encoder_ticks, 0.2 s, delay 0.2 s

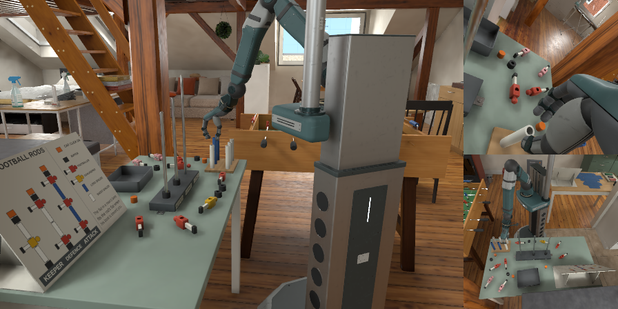R joints -36 37 123 -17 0, 459 304 159, 0 0 -100, 81 58 0, 34, tips 15 23 124, 21 71 125, 4 71 125. Torso joints 696. Base. Camera -910 760 504, 89 -36 -28, -37 -93 0
1643,2468,3453,1851,2048,34,15,23,124,21,71,125,4,71,125,696,0,0,2048

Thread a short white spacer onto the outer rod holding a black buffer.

1657,2567,3402,1802,2046,33,15,23,124,21,71,125,4,71,125,696,0,0,2048
